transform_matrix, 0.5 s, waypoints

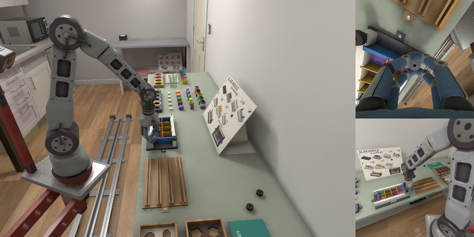R 570 -279 63, 0 0 -100, -82 57 0, 0, tips 19 -3 145, 18 4 146, -18 4 145, -18 -2 145. Base. Camera -228 -739 708, 80 32 -50, 36 -93 -1
matrix: -0.571 -0.821 0.004 0.570 -0.821 0.571 -0.001 -0.279 -0.002 -0.004 -1.000 0.063; gripper: 0.000; thumb: 0.019 -0.003 0.145; index: 0.018 0.004 0.146; middle: -0.018 0.004 0.145; ring: -0.018 -0.002 0.145
base: 0.000 0.000 0.000

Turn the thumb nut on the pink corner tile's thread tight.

matrix: 0.470 -0.883 0.003 0.570 -0.883 -0.470 0.003 -0.279 -0.001 -0.004 -1.000 0.064; gripper: 0.016; thumb: 0.018 -0.015 0.147; index: 0.018 0.015 0.146; middle: -0.018 0.016 0.147; ring: -0.018 -0.015 0.147
base: 0.000 0.000 -0.001
